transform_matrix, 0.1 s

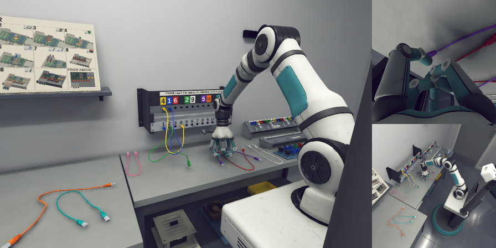R 578 -86 898, -21 6 -98, -26 -97 0, 22, tips 0 -19 133, -15 5 114, 12 15 132, -11 16 133, 20 7 89. Base. Camera -142 447 1308, 87 -40 -27, -41 -91 2
matrix: 0.944 -0.256 -0.206 0.578 -0.250 -0.967 0.057 -0.086 -0.214 -0.002 -0.977 0.898; gripper: 0.022; thumb: 0.000 -0.019 0.133; index: -0.015 0.005 0.114; middle: 0.012 0.015 0.132; ring: -0.011 0.016 0.133; little: 0.020 0.007 0.089
base: 0.000 0.000 0.000

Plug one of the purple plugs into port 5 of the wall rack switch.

matrix: 0.945 -0.256 -0.203 0.576 -0.250 -0.967 0.058 -0.079 -0.212 -0.004 -0.977 0.882; gripper: 0.021; index: -0.019 0.006 0.107; middle: 0.011 0.015 0.132; little: 0.020 0.007 0.093
